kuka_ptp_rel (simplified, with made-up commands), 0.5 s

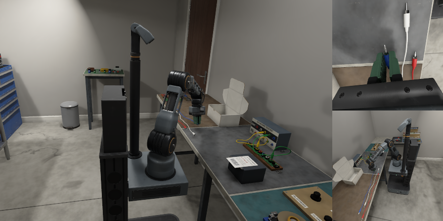R joints -50 21 98 -10 70 138, 358 310 56, 3 -23 -97, -99 -12 -1, 10. Torso joints 393. Base. Camera -145 -886 598, 22 91 -35, 98 -21 6

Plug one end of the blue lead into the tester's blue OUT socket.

PTP_REL {A1 14.43, A2 -3.61, A3 1.70, A4 -4.32, A5 -6.57, A6 -37.63}
GRIP(0.2)
